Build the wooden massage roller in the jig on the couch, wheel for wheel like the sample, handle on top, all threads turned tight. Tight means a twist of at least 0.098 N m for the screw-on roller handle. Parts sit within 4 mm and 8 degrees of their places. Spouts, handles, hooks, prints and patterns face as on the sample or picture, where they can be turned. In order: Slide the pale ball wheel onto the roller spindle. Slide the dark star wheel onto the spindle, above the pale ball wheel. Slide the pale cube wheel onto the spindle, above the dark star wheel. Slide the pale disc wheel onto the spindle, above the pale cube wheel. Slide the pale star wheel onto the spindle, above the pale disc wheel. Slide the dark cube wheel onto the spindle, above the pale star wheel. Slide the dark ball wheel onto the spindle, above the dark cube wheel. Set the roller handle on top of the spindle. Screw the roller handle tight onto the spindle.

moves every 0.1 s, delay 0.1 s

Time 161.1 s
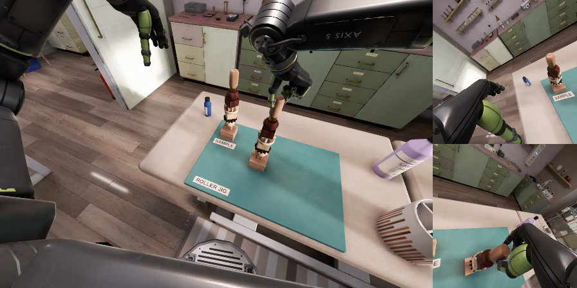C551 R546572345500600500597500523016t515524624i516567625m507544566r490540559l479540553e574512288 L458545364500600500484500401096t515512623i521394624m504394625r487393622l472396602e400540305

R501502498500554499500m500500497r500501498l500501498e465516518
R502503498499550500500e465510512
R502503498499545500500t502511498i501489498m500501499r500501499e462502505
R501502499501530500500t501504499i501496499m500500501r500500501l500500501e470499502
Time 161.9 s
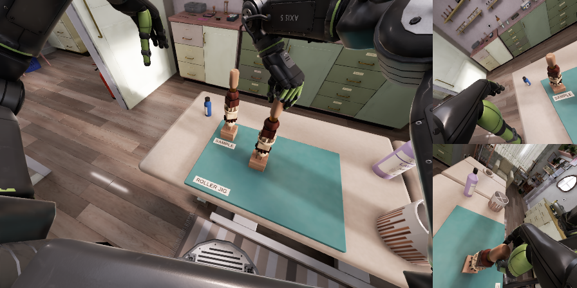C551 R546572345500600499574499433020t515522624i515570625m507544564r490541558l478541552e556516294 L459545364500600500484500401096t515512623i521394624m504394625r487393622l472396602e401540305

R501501498500458500500e522485490
R500500498500446501500
R500499498500444501500i500501500m500500503r500500502l501499502
R500499498501444500500i500502500m500500506l501498503
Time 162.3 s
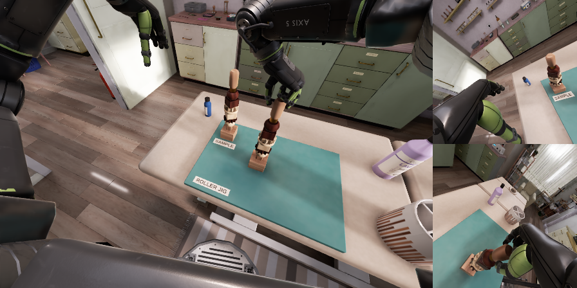C551 R546572345500600499599500488023t515520624i516573625m507544564r490541558l478541552e567509288 L459545364500600500484500401096t515512623i521394624m504394625r487393622l472396602e400540305

R500500498500444500500m500499507r500501504l501498503e544494482
R501501498500444500500m500500506r500500504l501498503
R502501498500445501500l500500502
R501500497500445501500m500500502l500500502
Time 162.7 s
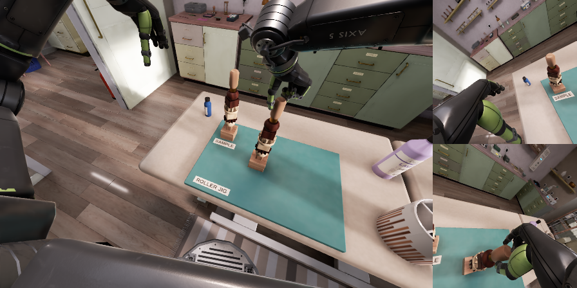C551 R546572345500600500576500565024t515520624i516574625m507543572r491541563l479538556e587508280 L459545364500600500484500401096t515512623i521394624m504394625r487393622l472396602e400540305

R501500497500445500500r499500502
R502501498500446500500l500500502
R502501498500448501500t500499500r500500502e538525482
R502501499500451501500
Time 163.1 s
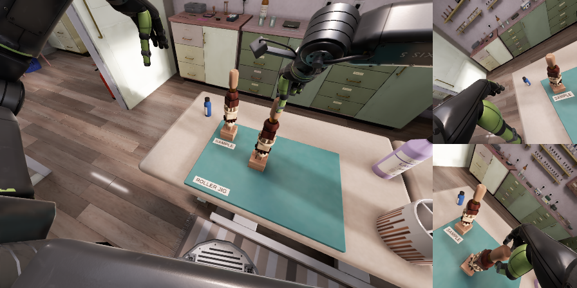C551 R545572344501600499505500600024t515520624i516574625m507543574r490540565l479538559e606517271 L458545364500600500484500401096t515512623i521394624m504394625r487393622l472396602e400540305

R502501499500454501500r500500501l500501501
R502501499500461501500e516532502
R501501500500477500500
R501502499500492500500
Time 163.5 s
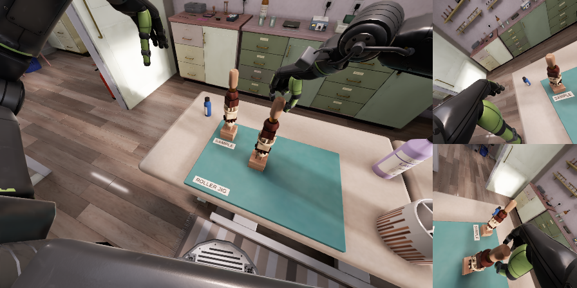C551 R546572344500600500447500585025t515519624i516574625m507543574r490540566l478539560e613528270 L458545364500600500484500401096t515512623i521394624m504394625r487393622l472396602e400540305

hold
hold
hold
R500501500500500500500t500502500i499498500
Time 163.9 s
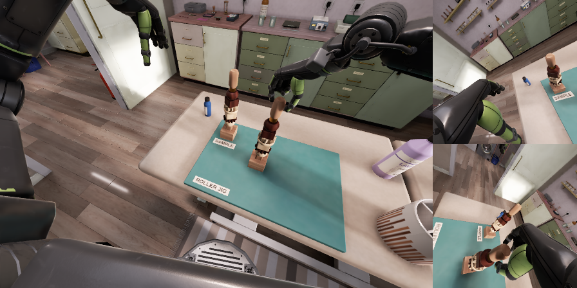C551 R546572344500600500444500583025t515519624i516574625m507543574r490540566l478539560e613529270 L458545364500600500484500401096t515512623i521394624m504394625r487393622l472396602e400540305

R500501500500499500500t500504500i499496500
R500500499500501500500
R500500499500506500500t500504500i500495500
R499501499500521499500i500495500
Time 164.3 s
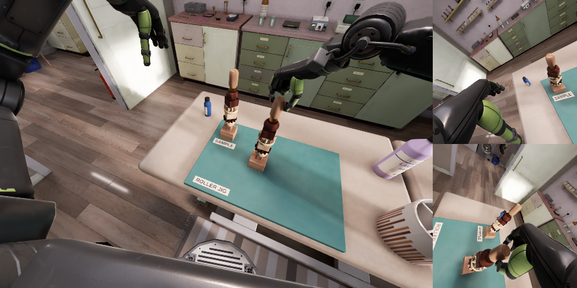C551 R546572344500600500445500584020t515522624i515571625m507543574r490540566l478539560e613528270 L458545364500600500484500401096t515512623i521394624m504394625r487393622l472396602e400540305

R499501499500535499500t500503500i500495500
R498500498500544500500t501500500i501498499
R499501499500549500500t501506499i501493498m500500499r500500499l501500499
R499501500501553500500t502512498i502488497m500500497r500500497l501500497
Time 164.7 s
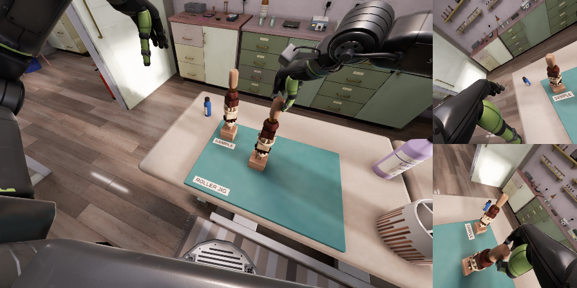C551 R546572344500600499495501600018t514523624i515568625m507543574r490540566l478539560e605519273 L458545364499600500484500401096t515512623i521394624m504394625r487393622l472396602e400540305

R499501500501555500500t502514497i502487497e455473520
R499501500500556500500t502514497m500500497r500500497l501500497
R499501500500556499500i501487497m500500497r500500497l501500497
R500502500500555499500t502514497m500500497
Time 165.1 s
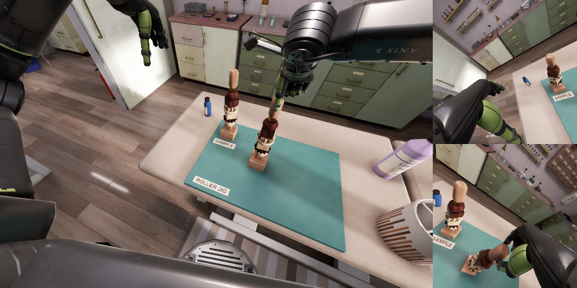C551 R546572345500600500568500573016t515524624i516567625m507543570r490540562l479539556e586511282 L458545364500600500484500401096t515512623i521394624m504394625r487393622l472396602e400540305

R500502499500555500500m500500497r500500497l500500498
R501502499499556500500m500500497l500500498e457507520
R501502499499556500500m500500497r500501497l500500498
R501502499500554500500
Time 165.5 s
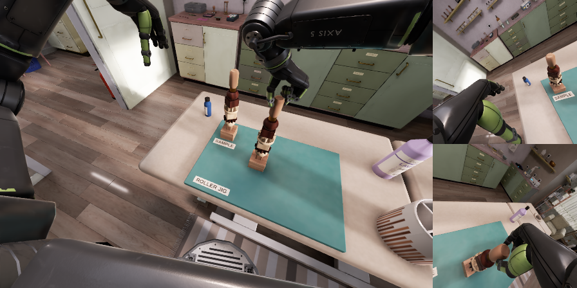C551 R546572345501600500600499500016t515524624i515567625m507543566r490540559l479539554e569514291 L458545364500600500484500401096t515512623i521394624m504394625r487393622l472396602e400540305

R502503498500550500500m500501498r500501498l500501498e466510511
R502503498499544501500t502511498i502490498l500501499e461500504
R500502499500528501500t501503499i501497499m500500501r500500501l500500501e471499501
R500502500501512501500t500499500i500501500
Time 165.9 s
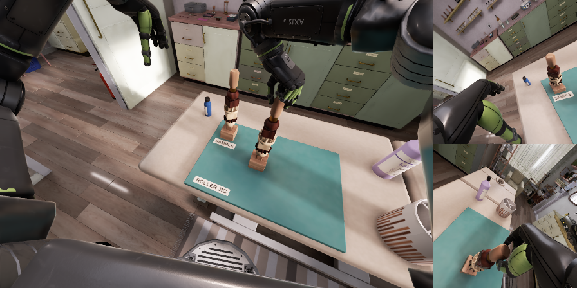C551 R546572345501600499578499437016t514524624i515568625m507544564r490541557l478540552e556516294 L459545364500600500484500401096t515512623i521394624m504394625r487393622l472396602e401540305

R501502499500504501500t500496500i499503500
R501502499500498501500t501494500i500504500
R501502498500478500500t501494500i500506500m500500504r500500502l500500502e510493496
R500501498500456500500t501498500i501504500m500500506r500500504e522485490
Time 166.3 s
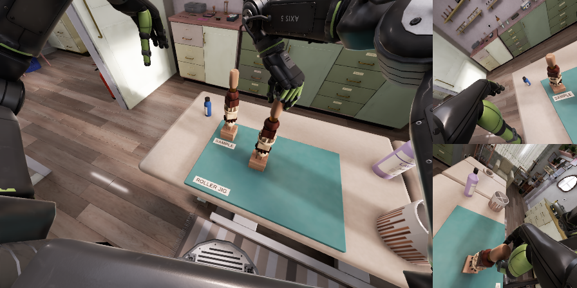C551 R546572345500600500577500436023t514520624i515572625m507543566r490541559l478540553e558515293 L459545364500600500484500401096t515512623i521394624m504394625r487393622l472396602e400540305

R500499498500445501500m499500506
R500499498500444501500m499500505r500500504l500500502
R500500497500444500500r500500502
R500501497500444500500r500500502e544495482
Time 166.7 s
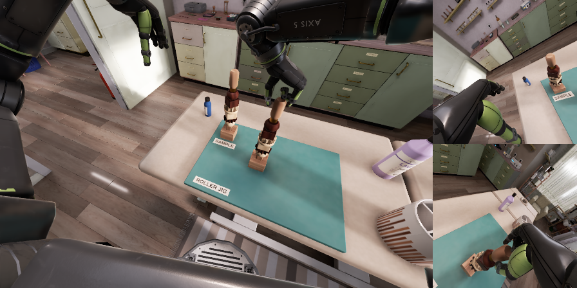C551 R546572345500600500599500510025t515519624i515575625m506543573r490541563l478540556e571507285 L459545364500600500484500401096t515512623i521394624m504394625r487393622l472396602e400540305

R501500498500445500500r500500502l500500502
R502501498500445501500
R501500498500444501500
R501500497500444500500l501499502
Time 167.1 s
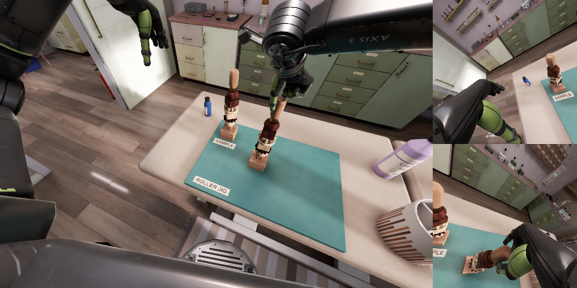C551 R545572344500600499559501580025t515519624i515575625m506543574r490541565l478540558e593510277 L458545364500600500484500401096t515512623i521394624m504394625r487393622l472396602e400540305

R502501498500447500500l501500501e543521480
R502501498500449500500l501500501
R502501499500451501500
R502502499500454501500r500499500
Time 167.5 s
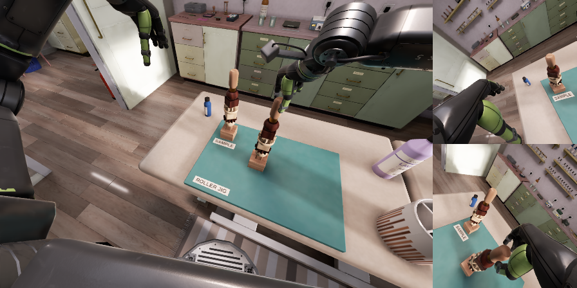C551 R545572344501600500485500599025t515519624i515575625m506543574r490541566l479539559e609520270 L458545364500600500484500401096t515512623i521394624m504394625r487393622l472396602e400540305

R502501500500462501500t500504501i500495500e515530502
R501501499500478500500
Rt500504500i500495500
R500501498500501500500t500505500i500495500
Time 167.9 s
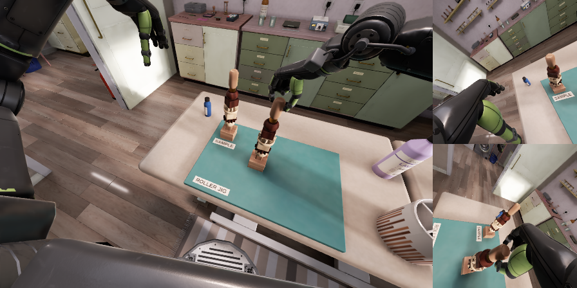C551 R546572344500600500444500583020t515522625i516571626m506543574r490540566l479539559e613529270 L458545364499600500484500401096t515512623i521394624m504394625r487393622l472396602e400540305

R500501499500510500500t500505500i500495500
R500501499500526500500t500501500i500498500
R499501499500539500500t501506498i500494498l500500499
R498501499500546500500t501511497i501488497m500500497r500500497l500500497
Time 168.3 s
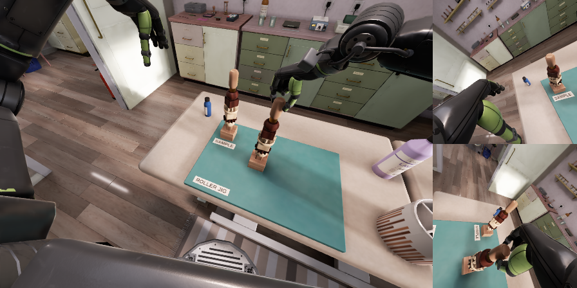C551 R546572344500600500466500594018t515524625i516569626m506543574r490540566l479539559e610524271 L458545364500600500484500401096t515512623i521394624m504394625r487393622l472396602e400540305

R498501500500550500500t502515496i502486496
R499501500500553500500m500500497r500500497e460472518
R499501500500555500500i502486497m500500497r500500497l501501498
R499501500500556499500m500500497l501501498
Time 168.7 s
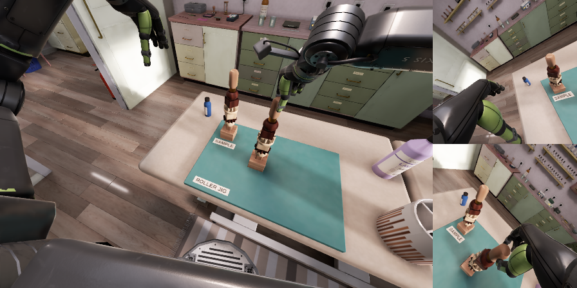C551 R546572344500600500539501592016t515525624i516568625m506543570r491540563l479539557e595513278 L458545364500600500484500401096t515512623i521394624m504394625r487393622l472396602e400540305

R500501499500556499500m500500497r500500497l500501498
R500502499500556500500i501486496m500500497r500500497l500500498
R500502499500556500500e454502521
R501502499499556500500m500500497r499501498l500500498
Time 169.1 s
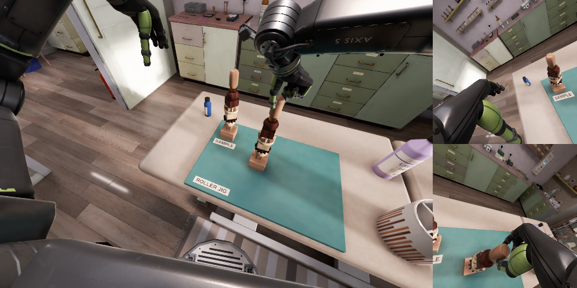C551 R546572345500600501594500534016t515525624i516568625m506543567r491540559l479540554e576512287 L458545364500600500484500401096t515512623i521394624m504394625r487393622l472396602e400540305

R501502499499555500500
R501503499500553500500e467516516
R502503498500550500500t502515497m500501498r500501499l500501499e462506509
R502502498500540500500t501508498i501493498m500501499e464499503
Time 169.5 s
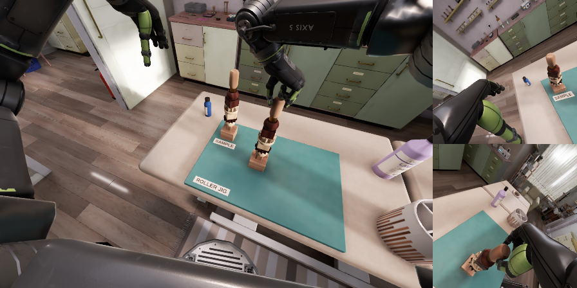C551 R546572345501600500590499456016t515525624i515568625m506543564r490541558l479540552e561516293 L459545364500600500484500401096t515512623i521394624m504394625r487393622l472396602e400540305

R500502499501521500500t500501500i500499500m500500501r500499500l500500501
R501502499501507501500t500498500i500502500r500499501l500499501
R502502499500502501500t500496500i500503500e495500500
R502502499500490500500t500495500i500504500e500497498
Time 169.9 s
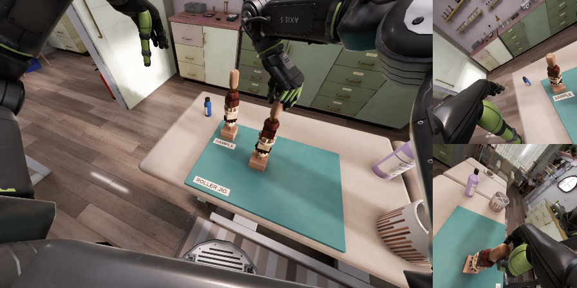C551 R546572345500600500574500432019t514523624i515570625m506544564r490540558l478540553e556516294 L459545364500600500484500401096t515512623i521394624m504394625r487393622l472396602e401540305

R500501498500468500500e516492494
R500500498500451501500t500498500
R500499498500445501500i500501500m500500502r500500502l501500501
R500499497500444500500i500501500m500499505l500500502
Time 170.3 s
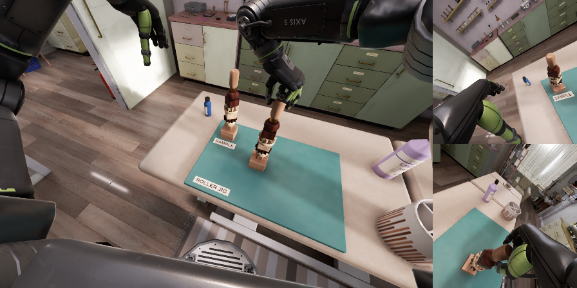C551 R546572345500600500597500477024t514519624i515573625m506544565r490540558l478540553e565510288 L459545364500600500484500401096t515512623i521394624m504394625r487393622l472396602e400540305

R500501497500444500500i500501500m500500506r500501504l500500503
R501501498500444500500m500500506r500500504l500500503e548498483
R501500498500444500500m500501504r500500504l500500503
R502501498500445501500m500500503r500500504
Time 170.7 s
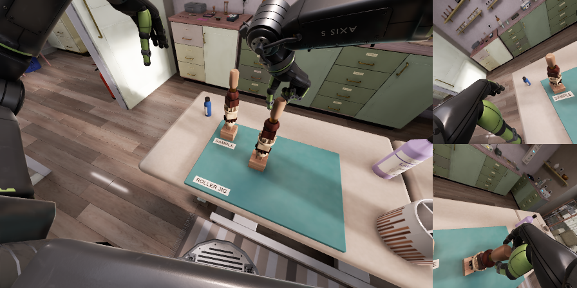C551 R546572344500600500582500557025t514519624i515574625m506543572r490540563l478540556e584508281 L459545364500600500484500401096t515512623i521394624m504394625r487393622l472396602e400540305

R501501498500445501500r500500502l500500502
R501500498500445500500r500500502
R502500498500447500500
R502501498500449500500l501499501e534525484
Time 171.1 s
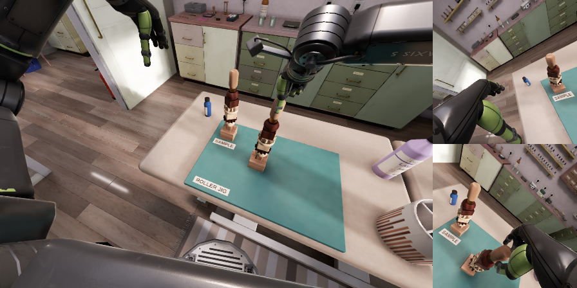C551 R545572344501600500515500599025t514519624i515575625m506543574r490540566l478540558e604516272 L458545364500600500484500401096t515512623i521394624m504394625r487393622l472396602e400540305

R502502499500452501500
R502501499500455501500e519531498
R502501499500469501500
R501501499500486500500e504514503
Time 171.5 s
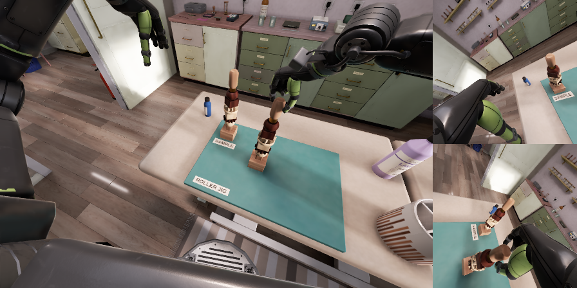C551 R546572344500600500449500586025t514519624i515575625m506543574r490540566l479539559e613528270 L458545364500600500484500401096t515512623i521394624m504394625r487393622l472396602e400540305

hold
hold
hold
hold
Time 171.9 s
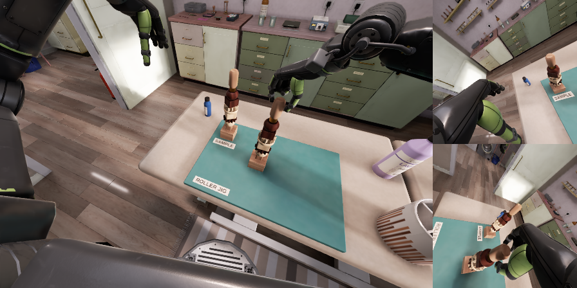C551 R546572344500600500444500583025t514519624i515575625m506543574r490540566l479539559e613529271 L458545364500600500484500401096t515512623i521394624m504394625r487393622l472396602e400540305

R500501499t501501500i500498500
R499501499t501506499i501494499m500500499r500500499l500500499
Rt501505500i500495500m500500501r499500500l500500501
Ri500496500r499500500l500500501
Rt499497501i499497501
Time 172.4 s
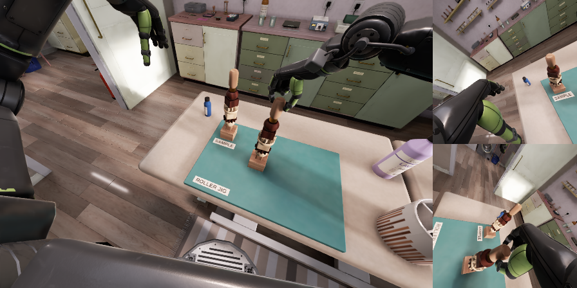C551 R545572344500600500444500583019t515523624i515570625m506543574r490540566l478539560e613529271 L458545364500600500484500401096t515512623i521394624m504394625r487393622l472396602e400540305

Rt500503499i500496499m500501500r501500499
Rt501511498i501489497m500500497r501500497l501500497
Rt502519495i503483494
Ri502484495m500500497r500500497
R500500499500503500500t501519495i502483495m500500497r500500497l501500497
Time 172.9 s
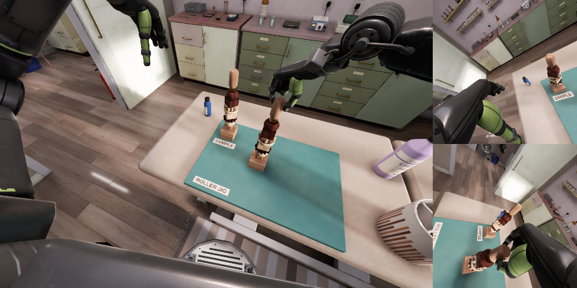C551 R545572344500600500444500583016t515524624i516567625m506543572r490540564l479539557e613529271 L458545364500600500484500401096t515512623i521394624m504394625r487393622l472396602e400540305

R500500499500519500500m500500497r500500497
R499501499500535500500m500500497r500500497
R498501499500544500500m500500497r500500497l500500498
R498501500500549500500e472470511
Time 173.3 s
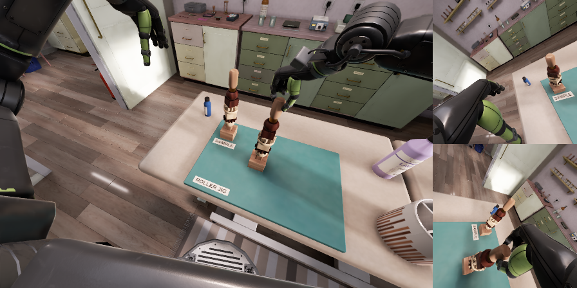C551 R545572344500600499475501597016t515524624i515567625m506543568r491540560l479539555e608522272 L458545364499600500484500401096t515512623i521394624m504394625r487393622l472396602e400540305

R499501500500552500500m500500497r500501498l500500498
R500501501500554500500
R500501501500556500500
R500502500500557499500m500501498r499501499l500501499e448486524
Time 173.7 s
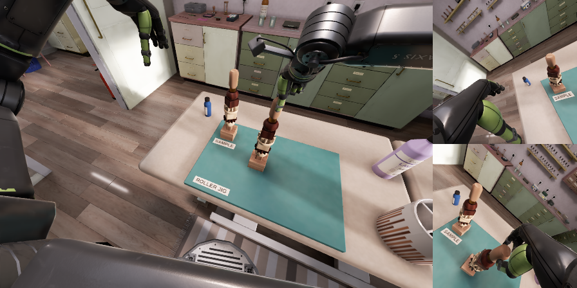C551 R545572345499600500550501587016t514524624i515567625m506543565r491540558l479539553e592513280 L458545364500600500484500401096t515512623i521394624m504394625r487393622l472396602e400540305

R500502500500557499500
R501502499499557500500
R501502499499549500500t503518495m500501499r500501499l500501499
R501502498499531500500
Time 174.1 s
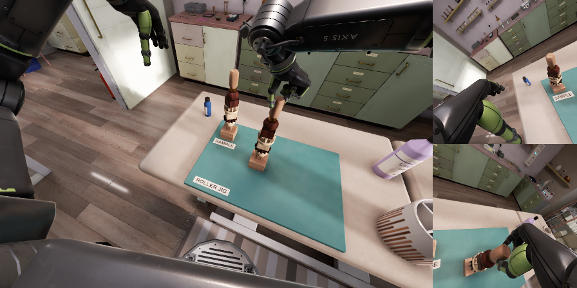C551 R546572345500600500597500522016t514525624i515568625m506544563r490541557l479540552e574513289 L458545364500600500484500401096t515512623i521394624m504394625r487393622l472396602e400540305

R501502498500516500500
R501502498500510500500t503518496r500501499l500501500
R501502498500509500500
R501502499500509501500
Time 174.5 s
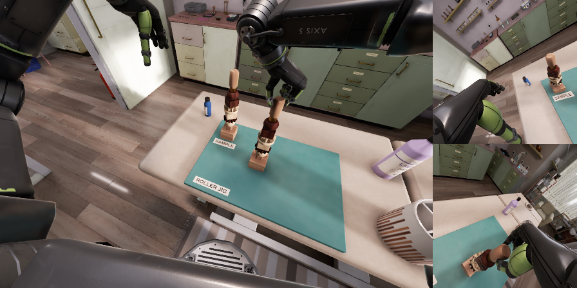C551 R546572345500600500600500497017t515525624i515568625m506545562r490542556l478542551e570514291 L459545364500600500484500401096t515512623i521394624m504394625r487393622l472396602e400540305

R501502500500511501500
R501502499500517500500
R502502499500522500500e485505506
R502502499500523500500
